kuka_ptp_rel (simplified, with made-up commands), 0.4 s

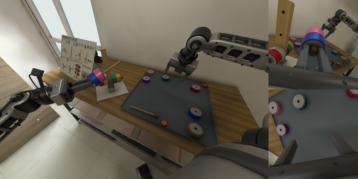R joints 110 83 -102 118 -102 85 90, 417 -397 142, 33 -14 -93, -79 -59 -20, 84. L joints 44 41 -48 98 -41 43 -72, 471 26 184, 11 -99 4, -99 -11 7, 22. Torso joints 335. Base. Head -23 42. Camera 117 -33 415, 69 -29 -67, -39 -92 0

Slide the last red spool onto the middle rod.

R: PTP_REL {A1 -4.43, A2 4.94, A3 -3.99, A4 -1.59, A5 -15.02, A6 1.24, A7 3.84}
L: PTP_REL {A1 12.67, A2 -0.14, A3 -2.83, A4 -17.88, A5 -3.62, A6 18.15, A7 -6.93}
L: GRIP(0.0)
